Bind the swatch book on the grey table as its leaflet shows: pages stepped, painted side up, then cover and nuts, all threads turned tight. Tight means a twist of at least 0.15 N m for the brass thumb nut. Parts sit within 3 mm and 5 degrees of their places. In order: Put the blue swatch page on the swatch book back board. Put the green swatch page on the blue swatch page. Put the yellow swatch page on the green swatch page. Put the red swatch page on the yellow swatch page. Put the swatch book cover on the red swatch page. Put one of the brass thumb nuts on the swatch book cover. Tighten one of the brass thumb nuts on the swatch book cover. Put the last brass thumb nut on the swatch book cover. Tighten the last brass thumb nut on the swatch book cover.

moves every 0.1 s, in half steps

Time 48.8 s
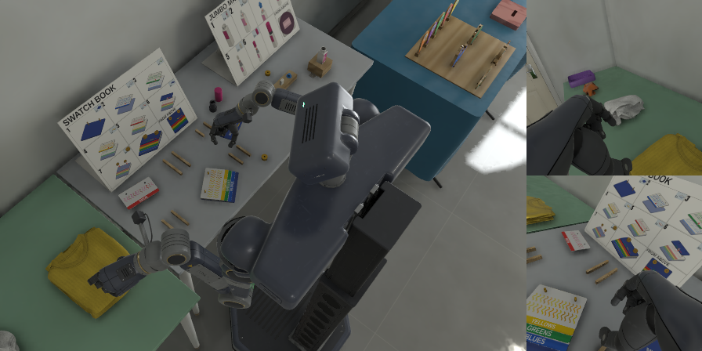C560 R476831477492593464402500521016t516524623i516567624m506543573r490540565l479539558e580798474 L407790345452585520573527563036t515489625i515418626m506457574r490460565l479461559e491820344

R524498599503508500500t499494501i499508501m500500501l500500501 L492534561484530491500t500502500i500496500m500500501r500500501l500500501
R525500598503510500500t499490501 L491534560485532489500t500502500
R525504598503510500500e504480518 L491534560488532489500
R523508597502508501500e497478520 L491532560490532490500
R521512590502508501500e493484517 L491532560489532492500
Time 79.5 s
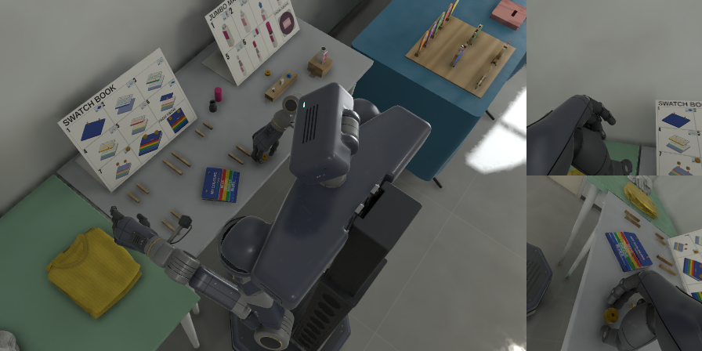C560 R513852474500600500418500443032t515524624i523570625m506570626r490540566l478539560e604793465 L416787386462557573582557498038t515490624i515417626m506456574r490460566l479461559e516814317

hold
hold
Rt500503500i500496500m500495499
Rt500504500i500495500m500494500
Rt500504500i500495500
Rt500503500i500495500m500495500
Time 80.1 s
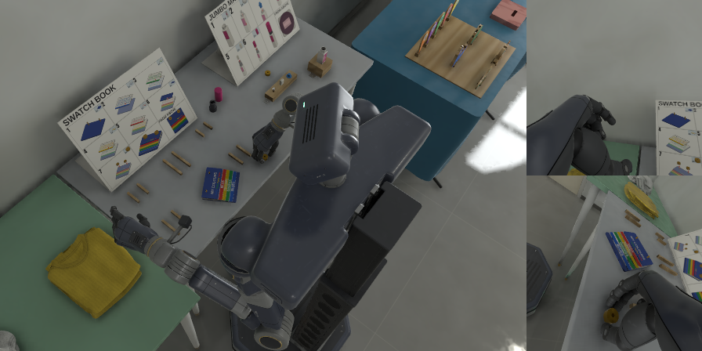C560 R513852474500600500418500443023t515527624i523565625m506565626r490540566l478539560e604793465 L416787386462557573582557498038t515490624i515417626m506456574r490460566l479461559e516814317

Rt500503500i500495500m500495500
Rt500503500i500495500m500495500
Rt500501500i500495500m500499500
Rt500499500i500495500
Ri500495500
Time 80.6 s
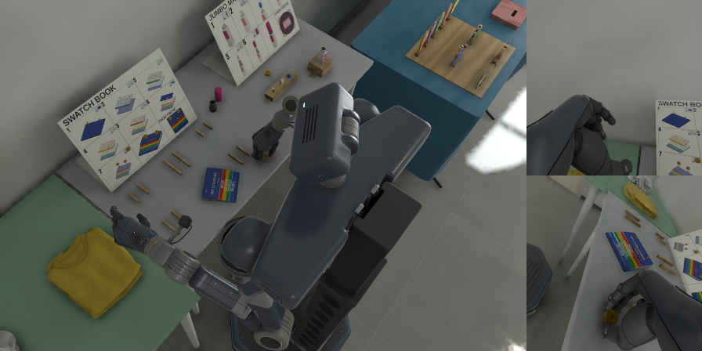C560 R513852474500600500418500443018t515527624i524558626m506562626r490540566l478539560e604793465 L416787386462557573582557498038t515490624i515417626m506456574r490460566l479461559e516814317

Rt500503499i500499499m500498499
Rt500509498i500499498m500496498r500500498l501500498
Rt501513497i499498498m500494498r500500497
R500498497t501511498i499497499l501500497
R500490497r500500497l501500497
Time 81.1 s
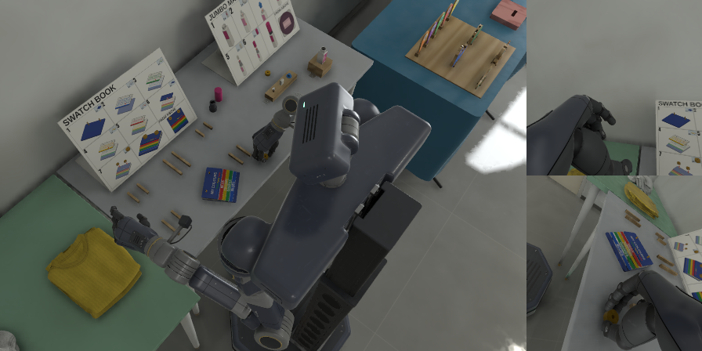C560 R513851474500600500418500443014t516530624i523558625m506562626r490540564l479539557e604793465 L416787386462557573582557498038t515490624i515417626m506456574r490460566l479461559e516814317

R501482498t500508498r500500497
R501474498m499493497r500500497l501500497
R501468498r500500497
R501460498
R501456498r500501497l500501498
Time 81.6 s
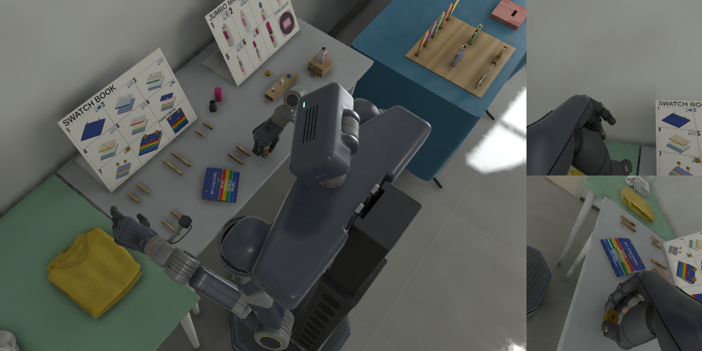C560 R513843474500600500418500443014t516530624i523557625m506561625r490540560l480539554e605791466 L416787386462557573582557498038t515490624i515417626m506456574r490460566l479461559e516814317

R500470497e502484514
Re501490508
Rt500509498r499501498l500501499
hold
Li500499500
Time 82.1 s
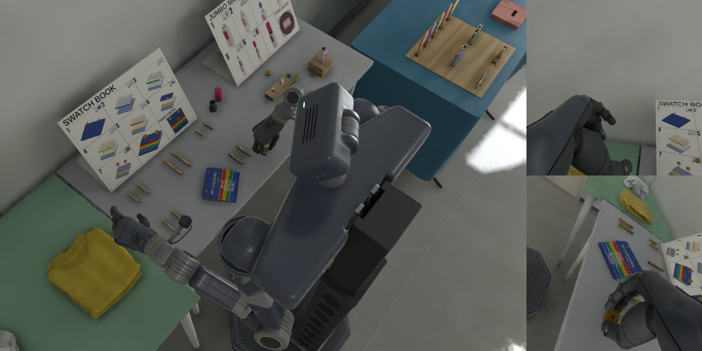C560 R513841474500600500418500443014t516530624i523557625m506561625r490541557l479541552e605789468 L416787386462557573582557498038t515490624i515417626m506456574r490460566l479461559e516814317

Rr500502499l500501499 Lt516491501i500490499m500500505r500500501
Lt542471494i503471494m498489532r500502514l501502505
R501498498 Lt553448478i507456484m497446551r497477546l497494529
Lt537433461i508458479m498403529r492426548l488460544
Lt497430454i508471480m500403494r493396513l476426525
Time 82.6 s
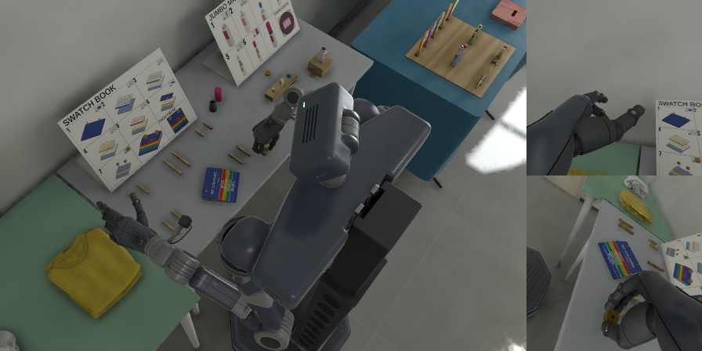C560 R513841474500600500418500443014t516530624i523557625m506561625r490543556l478542551e605789468 L416787386462557573582557498038t574429597i522369608m503383625r485415621l469442600e516814317

Lt484454469i505484487l482429501
Lt483479486i503492492m501481484l495454482
Lt492496500i501496496m500497496r500491491l500483488
Rt499509497 Lt498499500m500498497l502493493 B500499501
B497493508
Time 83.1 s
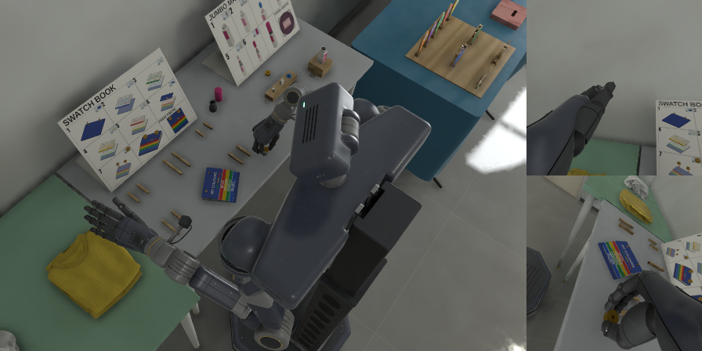C560 R513841474500600500418500442014t515530624i523557625m506561625r490543556l478542551e605789468 L416787385462557572582557498029t556396574i526357597m504347603r482356598l460378587e516814317

Lm500499499l501498497 B492483521
Ll500498497 B487470537
B483458550
R509500504 Lt501501500 B480450559
B478445565
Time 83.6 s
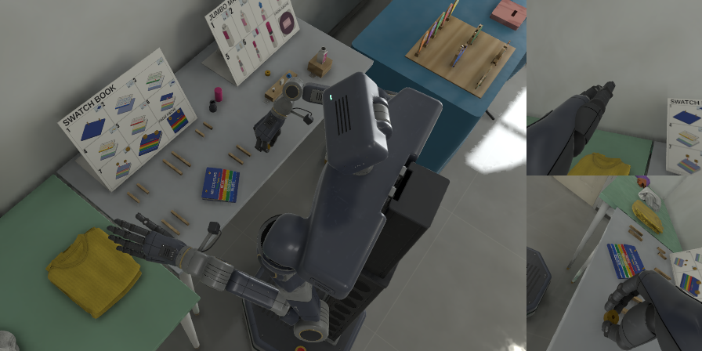C560 R515841478500600500429500429014t515530624i523557625m506561625r490543556l478542551e607789485 L435787374450557565581557512029t556396574i526357597m504347602r482355598l461379588e541814322

Lt499500500 B478443569
Lt499500500 B479443568
B480448563
B482455554
B485465543
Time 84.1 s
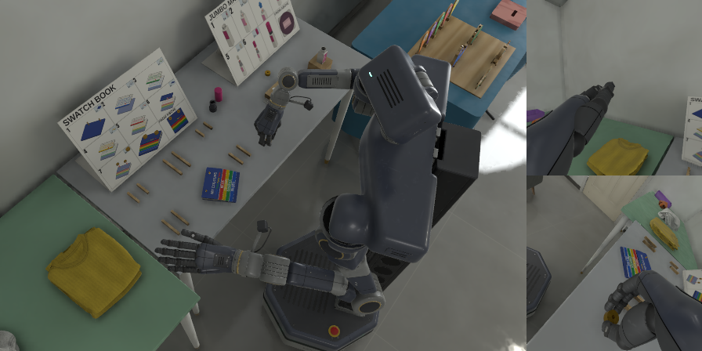C560 R516841485500600500448500415014t515530624i523557625m506561625r490543556l478542551e603789513 L462787365436557551576557531030t555396574i526357597m504347602r482355597l461379588e579814340

B490476530
B495488515
hold
hold
hold
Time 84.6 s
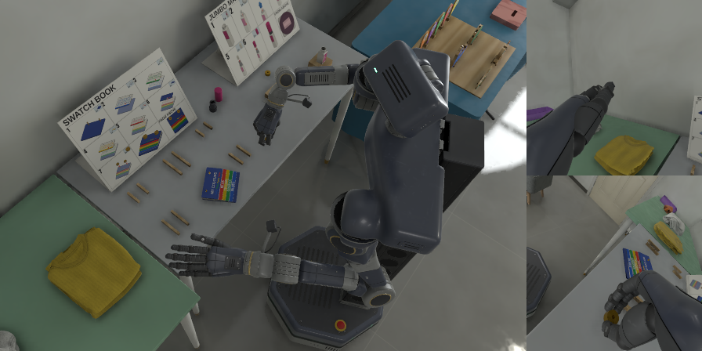C560 R515841485500600500451500413014t515530624i523557625m506561625r490543556l478542551e601789520 L466788363434557549575557534030t555396574i526357597m504347602r482355597l461379588e587814345

hold
hold
hold
hold
hold
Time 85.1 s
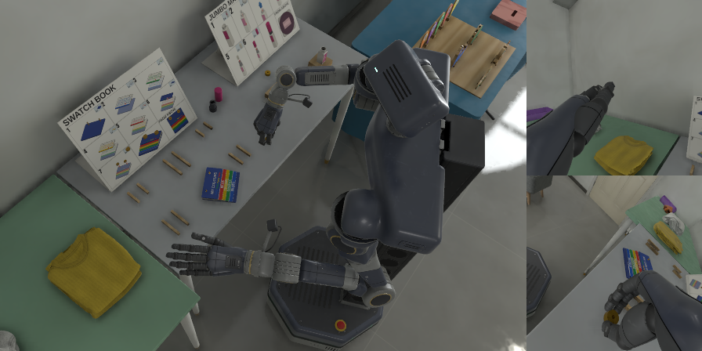C560 R516841485500600500451500413014t515530624i523557625m506561625r490543556l478542551e601789520 L467787364434557549575557534030t555396574i526357597m504347602r482355597l461379587e587814345

R487480488500498500500 L510516517493504500500
R468462476500496500500 L522534541484508498500
R447458464500494500500 L530550557478512496500
R430464456500494500500 L533558566475516494500
R421476449500494500500 L536564573473518493500
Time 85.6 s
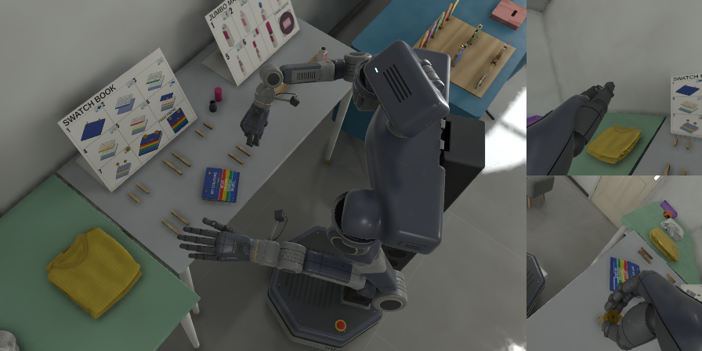C560 R502832477501600500455500411014t515530624i523557625m506561625r490543556l478542551e587788524 L473799377441568544579559515030t555396574i526357597m504347602r482355597l461379587e594809341

R416486446502494501500e394486502 L537566574473518493500
R416494446500494503500e395484495 L537564574476518492500
R417498444499492502500 L537564574476520492500
R417502444499492502500t499509498i500498500m500493497 L537564574474522491500
R419506448502494501500 L537564574474522491500
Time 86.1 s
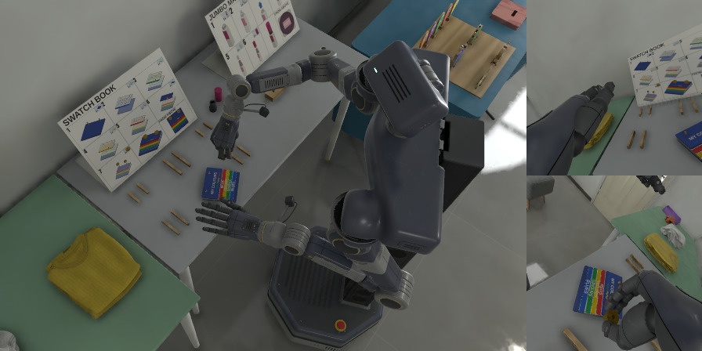C560 R479832463501600500461500408014t515530624i524557625m506561625r490543556l478542551e558784521 L484818397453581535583554486030t555396574i526357597m504347602r482355597l460378587e598807342

R430512453502494501500 L537564574477522491500
R441516462 L537564574478522489500
R454520471500496503500 L537566574478522489500
R470520480 L536566573480524490500
R485510489499498502500t500507498i500499499 L536566573481524489500
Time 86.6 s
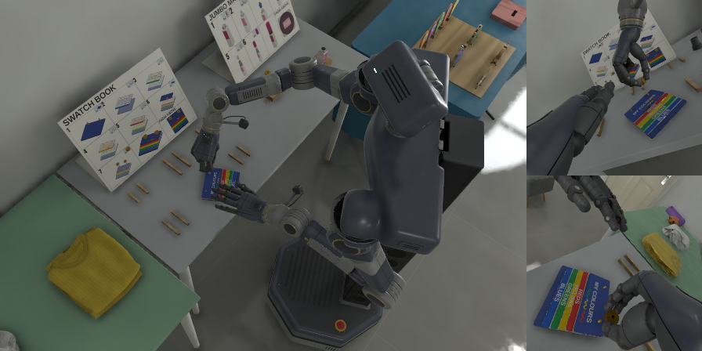C560 R465837455500600501465501406014t515530624i524557625m506561625r490543556l478542551e542783512 L494837417468591525582540458030t555396574i526357597m504347602r482355597l460378587e592811344

Rt500506499i499500500m500494498e494496498 L535564570481524489500
Rr500500501l500500501 L531560562483522490500
L525554553487518491500
L520544540490514493500
L516534529492512494500
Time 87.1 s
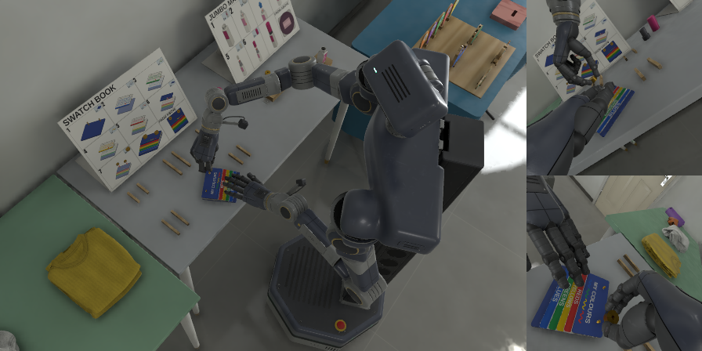C560 R465837455500600500465500406015t515530624i523557625m506561626r490543557l478542552e541783511 L501852432479597516576526440030t555396574i526357597m504347602r482355597l460378587e581816346

L509538514
L504544505
L503540500
R501500498 L501534498
L501534498
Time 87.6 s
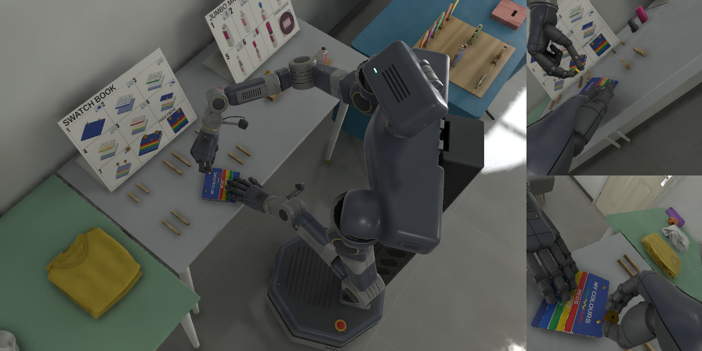C560 R465837455500600500465500406015t515530624i523557625m506561626r490543557l478542552e541783511 L502862433481597516575525438030t555396574i526357597m504346601r482355597l460378587e579817347

L501534498
L502540497
L502546497r500502503
R500500500 L502540497r500503504l500499499
Li501503503m500505506
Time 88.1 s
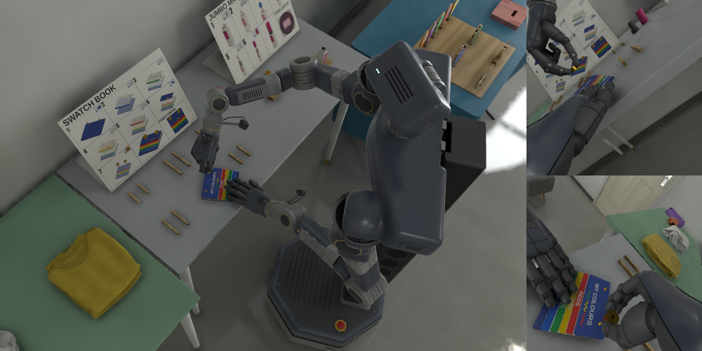C560 R466837454500600500465500406015t515530624i523557625m506561626r490543557l478542552e541783511 L501867433475595520573532439034t555396574i526354593m504341594r482349590l460376584e581816347

Ll500501500
L504528495i501504505m500506508r501506508
Li501503504m500508510r501507510
Li501504505m500509511r501508511l500502501
Li500505506m500509511r501511513l499501501
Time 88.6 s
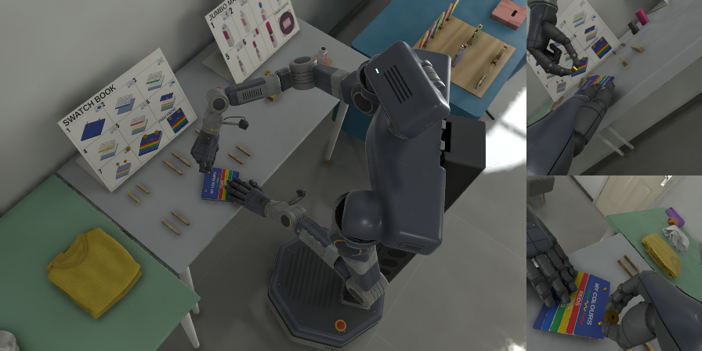C560 R465837454500600500465500406015t515530624i523557625m506561626r490543557l478542552e541783511 L501867433474594520572533439034t555396574i527354594m504342595r482350591l460376584e582816347

R496500502 Li500506507m500510512r501513515l499502501
Li500506507m500511512r501513515l499501500
Li500506507m500511513r501513514l500501499
Lm500512513r502514515l500499498
Lm500512513r502514515l499499496
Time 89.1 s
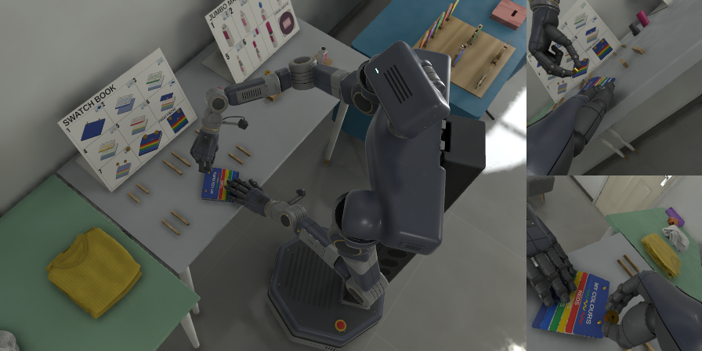C560 R465837455500600500465500406015t515530624i523557625m506561626r490543557l478542552e541783511 L501866434473594521572534440031t555396574i527357597m504344598r482352594l460378586e582816347

R497510500 Lm500513514r502514514l499498495
R496528499 Lm500514514r502514515l499497495
R496536499 Lm500514515r502515515l501500501
R497532500 Lm500515515r502516515l501500502
R498524499 Lm500515516l501502503
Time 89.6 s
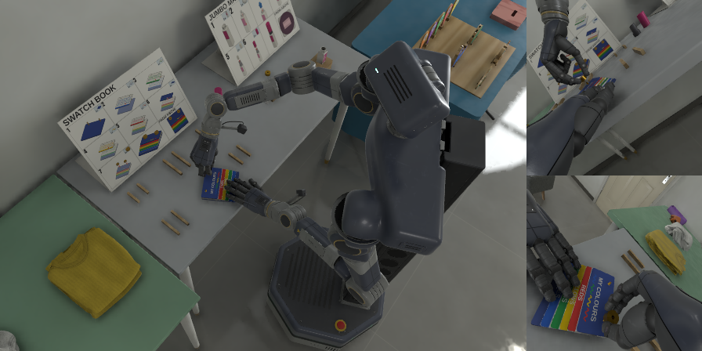C560 R464844455500600500465500406015t515530624i523557625m506561626r490543557l478542552e541786509 L501866434473594521572534440030t555396574i527357598m504345600r482353595l460376584e582816347

R500516500 Lm500516515r502516515
R500512500 Lm500516515l500501501
R499510502 Li500503503m500515515r502516515
R500508500 Lm500516515
R500506500 Li500502502r502516516
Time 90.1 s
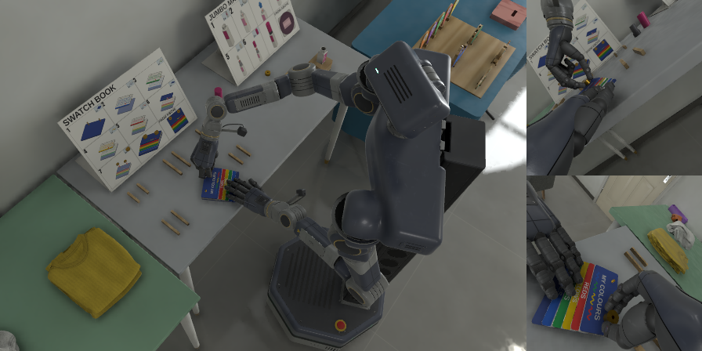C560 R464847454500600500465500406015t515530625i523558625m506561626r490543557l478542552e541787508 L501866434473594521572534440030t555396574i527358598m504345601r482354596l460377585e582816347

R499506502500514500500e507498508
R499506502500534500500t500508498i500498499m500494497 Lm500517516r503517516
R499504502502548501500t500509497 Li500501501
R499504502500554500500t501510497m500493497r500500499
R499504502500542500500l500500499 Lr503518516
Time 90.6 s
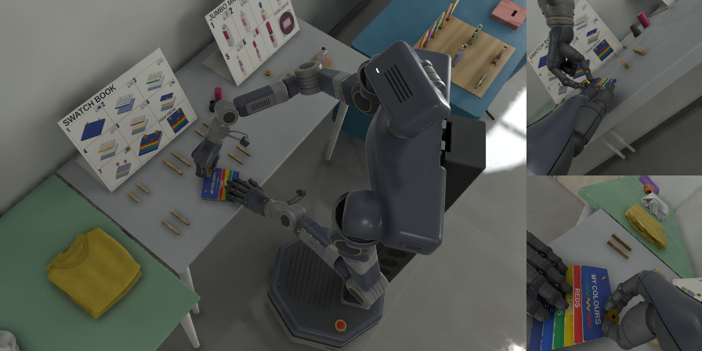C560 R464847454500600500435500424014t515530624i523557625m506562625r490543557l478542552e546789511 L500865434473594521572534440029t555396574i527358598m505346601r482354596l460377585e581816347

R499504502500520500500t500509498 Li500501500
Ri500497499 Li499500500m499517516
hold
Li500501501
Rt500504499i500499500m500496499 Li500500501m499518516
Rt500500499i499500500m500499500 Li500499500r503518516
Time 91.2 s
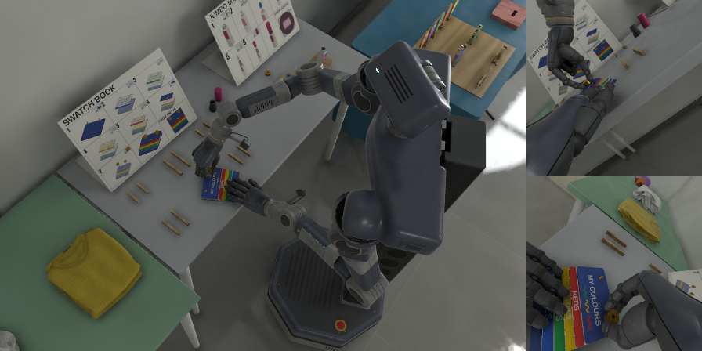C560 R464847454499600500431500427015t515530624i524557625m506562625r490543556l478542551e548789511 L500865434473594521572535440030t555396574i527357598m504346602r482355597l460377585e581816347

Rt500498500i500502500m500501500 Li500499499
Rt500497500i500503500m500503500 Li500499498r503518516
Rt500496500i500504500m500504500 Li500498497r503519516
Ri500509500m500505500r500499502l500499501 Li500499498
R500500500t500499500i500508500r500497503l501497503
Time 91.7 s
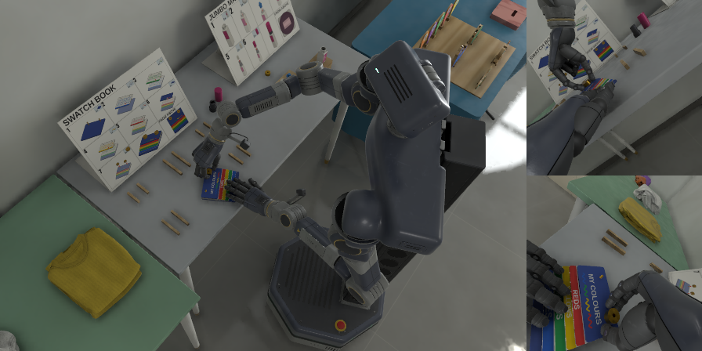C560 R464848455500600500431500427025t515525624i524565625m506567625r490542557l478541551e548789511 L500865434472594521572535440029t555396574i527358599m504347602r482355597l460377585e582816347

Rm500502500r500498506l500499504 Li500498497r503518516
R488498499i500501500r500499504l501499503
R470498498r500500503l500501504
R472498491r500500502l501499504 Li500498496
R497498478t500502500r500500502l501499504 Li500498496m500517515
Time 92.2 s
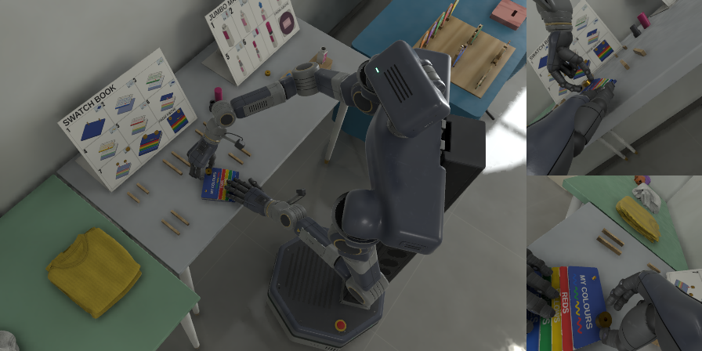C560 R460847454500600501431500427033t514520625i524567625m506568625r490540563l478539558e544788510 L500865434472594521572535440029t555396574i526358599m504347602r482355597l460377585e582816347

R521500468t500506500r500500502e505500504 Li501498495
R538500468t503509499r500500502 Li501497495
R543500489t506512499r500500502 Li501497495
R538500523 Li500500501
R519500541t501500500 Lm499517515
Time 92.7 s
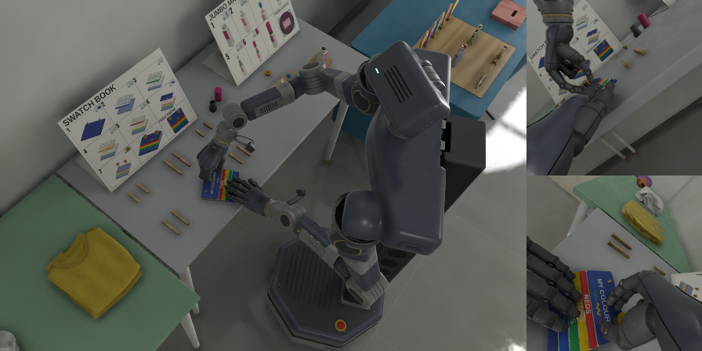C560 R469847453499600500431500427024t516529624i524567625m506568626r490540566l479539559e550790513 L500865434473594521572535440031t555396574i527355595m505347602r482355597l460377585e581816347

R493500540t499498500
R470502538t499497500
R455502541m499493498
R457502518501502498500m499489497e467484491 Lr503519517
R463502483e460486483
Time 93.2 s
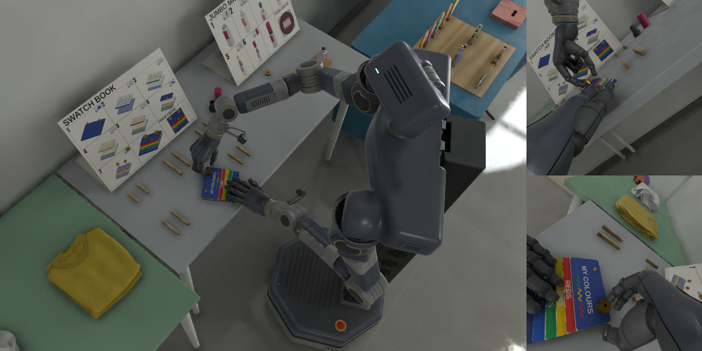C560 R461847459500600500431500427027t515526624i524569626m506566625r490540566l479539559e548788512 L500865434473594521572534439030t555396574i527356597m505347602r482355597l460377585e581816347

R482502454i499494499m500499500e469494482
R504500454i500499500m500502501
R523500465t501502500
R540500470t505506500
R544500488t508510500i500501500
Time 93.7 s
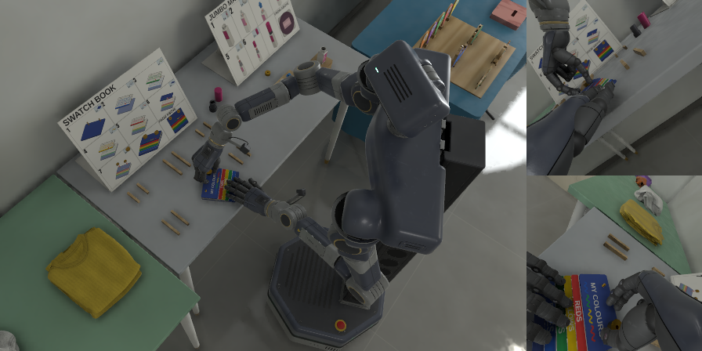C560 R466847450500600500431500427029t514524625i524567625m506568625r490540566l479539559e546788511 L500865434472594521572535440030t555396574i527356597m504347602r482355597l460377585e582816347

R538500523
R519500541t501501500
R492500538t499499500
R468502536e486486502
R456502540t499499500m499493498
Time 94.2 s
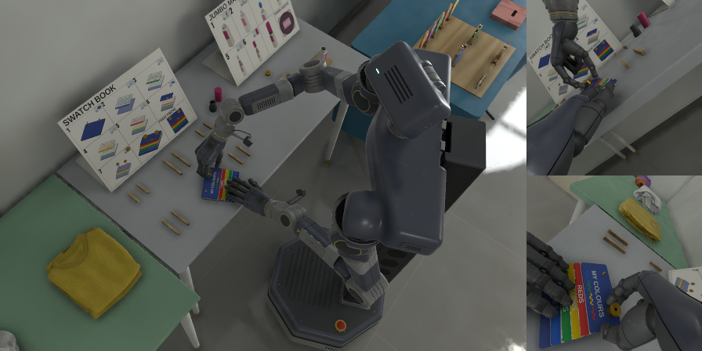C560 R466847457500600500432500427031t515526625i525571626m507574627r490540566l479539559e550789513 L500865434473594521572534439030t555396574i527356597m505347602r483355597l460377585e581816347

R459502519m498490497 Lm498517515r503520517
R463502483i498494499
R482502454i499494499m500499500
R503500455i500499500m501501501 L509540492488498479500
R523500465
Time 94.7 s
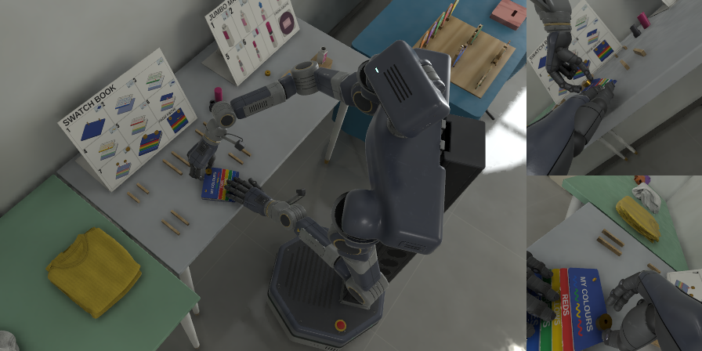C560 R461847453500600501431501428032t509520625i524567625m506567625r490540566l479539559e544787510 L500865434473594521572535440030t555396574i527356597m504347602r482355598l460377585e581816347

R538500468t505506499m500501500e517504510
R544500488t508509499 Lm499516515
R538500523
R519502541t501501500
R493502540t499499500 L510540493
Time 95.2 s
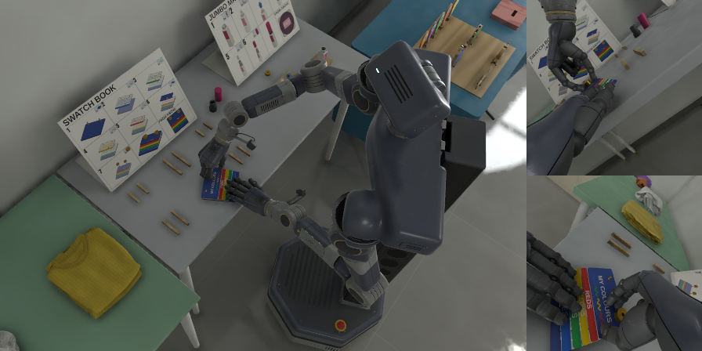C560 R469847454500600500431499427028t516527624i524568625m507572626r490540566l479539559e551789514 L500865434473594521572535439030t555396574i527356597m504347602r482355598l460377585e581816347

R470502538
R455502541m499493498
R456502520m499489498
R462502484i498494499e460486483 Lm498516514
R480502456i498494499m500499500
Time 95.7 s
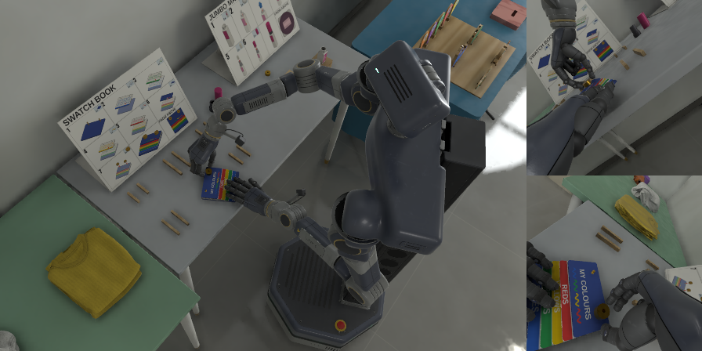C560 R460847456500600500431500427026t515526624i524568625m506566625r490540566l479539559e545787511 L500865434473594521572535439030t555396574i527356597m504347602r482355598l460377585e581816347

R503500455i500499500m500502500
R524500463 Lr504519516
R539500467t505506500
R544500488t508510500
R538500526
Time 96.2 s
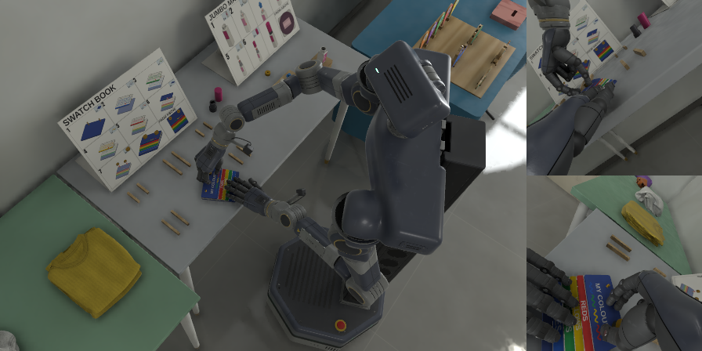C560 R468847451500600500431500428026t516527624i524567625m506568625r490540566l479539559e547788512 L500865434473594521572535440030t555396574i527356597m504347602r482355597l460377585e581816347

R518500543t500501500e531498522 Lm499515514
R492500538
R468502536t499498500
R455502541m498493499 Lr504519517
R457502518m498490498
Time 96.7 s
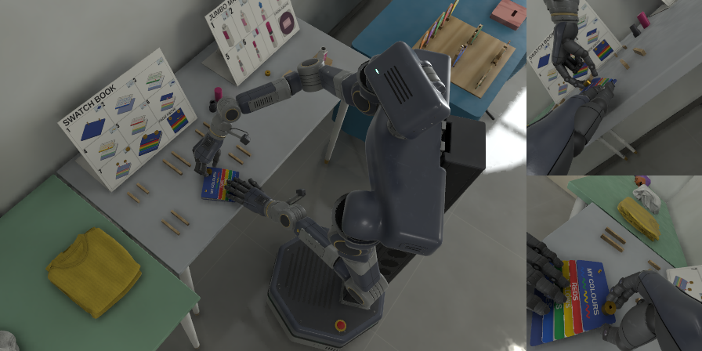C560 R463847459500600500431500427031t515526624i526574626m506569626r490540566l479539559e549787514 L500865434473594521572534439030t555396574i527356597m505346601r483354597l460377585e581816347

R463502483i498494499
R480502456i498494499m500499500
R503500455i499499500m501501500e486496492 Lm499516515r504520518
R524500463
R541502468t505506499
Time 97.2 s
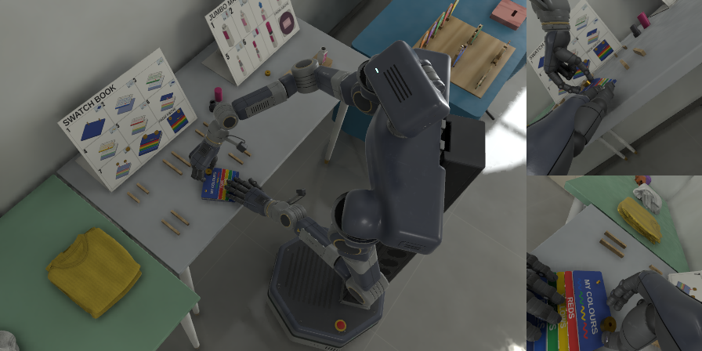C560 R463847451500600501431500428034t511518625i523567625m507567625r490540566l479539559e544786511 L500865434473594521572535440030t555396574i527356597m504346602r482355597l460377585e582816347

R543500489t507510499m500501500
R537500524i501501500 Lm499516515r504520517
R519502541t500501500
R493502540
R478500531e492488504
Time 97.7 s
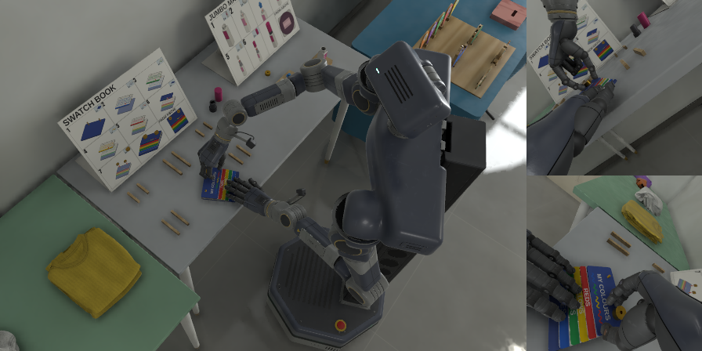C560 R468847456500600499432499427030t515527624i524568626m508575627r490540566l479539559e551788514 L500865434473594521572534440030t555396574i527356597m505346602r483355597l460377585e581816347

Rm498493499 Lr503520517
Rm498489498 Lm498517515
Ri499499500m498488498 Lr503521517
Rm499487497
Rm499486496 Lm498516515
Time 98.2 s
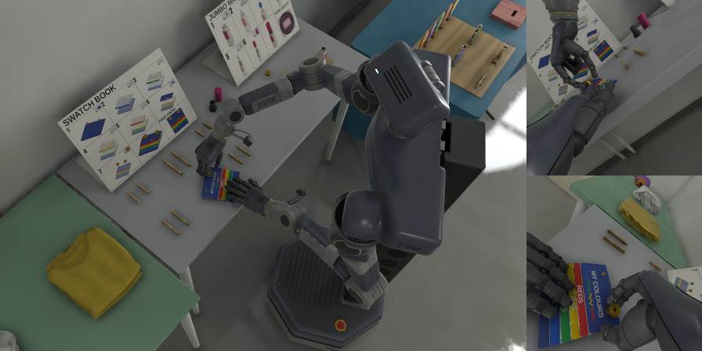C560 R467847457499600500431499427030t515526624i524569626m506574627r490540566l479539559e550787515 L500865434473594521572535439030t555396574i527356597m505347602r483356598l460377585e581816347

Ri499497499m500486495 Lr503520517
Rm500486495
R501502506i500499500m500488496
R488502513
R471500526m500489496 Lm496516515
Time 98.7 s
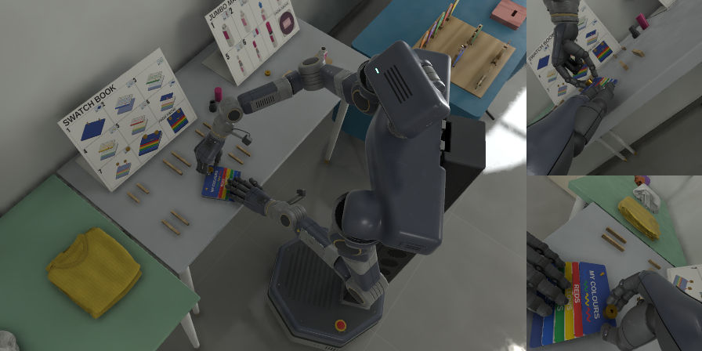C560 R465847459500600500431500427025t515526624i524569626m506563624r490540566l479539559e550787514 L501865434473594522571535439030t555396574i527356597m506347602r483355597l460377585e581816347

R464500508 Lr502520518
R467502471i500497499m501502501
R485502449m501508503 Lm496516514r502521518
R506500455m501509503 Lm496516514r502520517
R528500461i500501500m500506502e506500505
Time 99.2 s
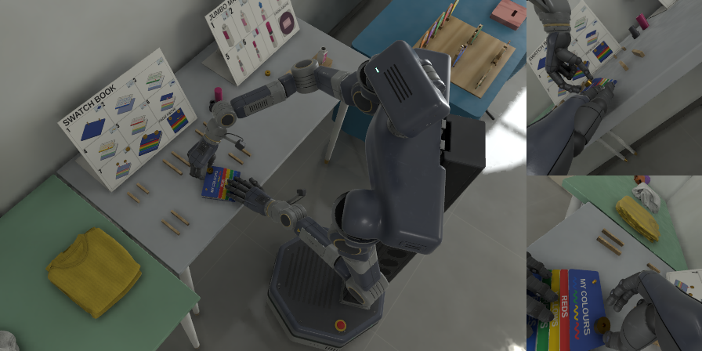C560 R461847453500600501431500428033t507519624i524567625m507566625r490540566l479539559e544786511 L501865435472594522571535439030t555396574i527356597m504347603r481355598l460377585e581816347

R542502466t509508500
R544500495t511510500
R538500530t504506500 L507540490
R514500542t500501500
R486502537t498498500 Lm498515513r504520516
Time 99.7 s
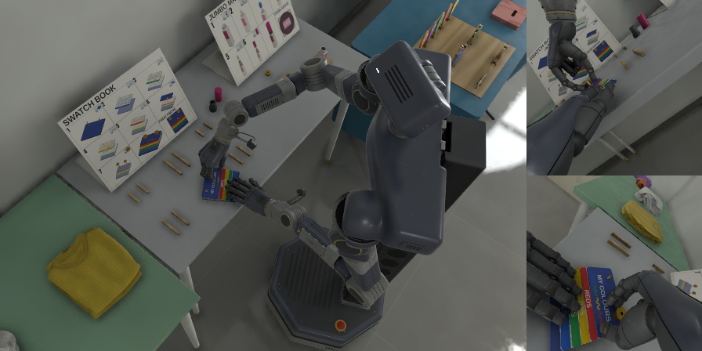C560 R469847455500600499431499427028t517528624i524568625m507574627r490540566l479539559e551788515 L501865434473594521571535439030t555396574i527356597m504347602r482355598l460377585e581816347

R464502538
R455502541m498491497 Lr504519516
R458502514m499490497e468486489
R465502474i498494499m500497499e460488480 Lm497515515r503520517
R487502451i499496500m500501501e471496481 Lm497516515
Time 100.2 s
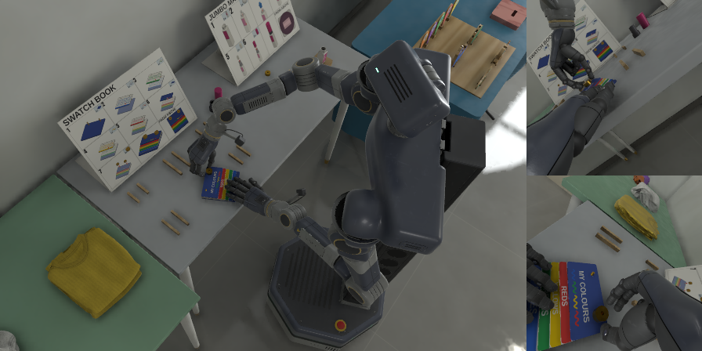C560 R460847456500600500431500427027t515525625i524568625m506566625r490540566l479539559e544785512 L501865434473594521571534439030t555396574i527356597m504347602r482355597l460377585e581816347

R508500456i500499500 Lm498515514
R526500465
R541500468t507507500
R543500492t509511499
R538502530t503506499
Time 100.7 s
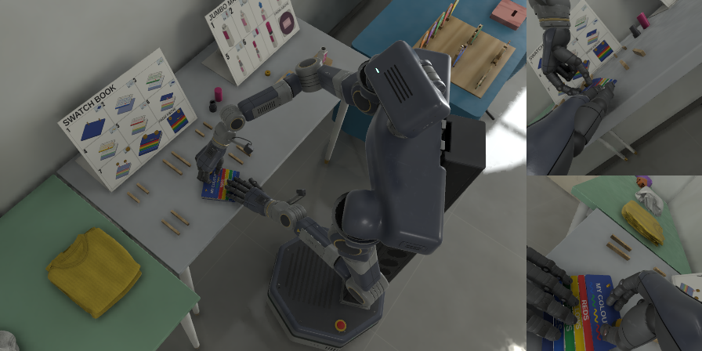C560 R468847452500600500431500428026t516527624i524567625m506568626r490540566l479539559e547787513 L500865434473594521571535439030t555396574i527356597m505347602r483355597l460377585e581816347

R514500545t500501500e529496521
R487500538t499499500e501490508
R464502536e484490498
R454502538t499499500m499492497e478490493 Lm497515514
R456502512m499491497 Lr503520518
